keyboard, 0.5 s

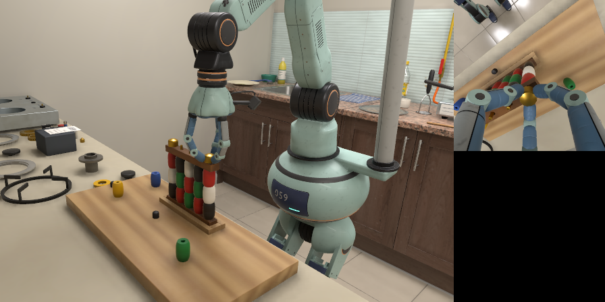R -26 248 720, 1 100 0, -39 0 -92, 17, tips 0 -17 145, 13 7 145, -15 10 145. Base. Camera 450, 1 31 95, 100 -4 0

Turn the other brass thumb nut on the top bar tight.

> s1 e9 x15
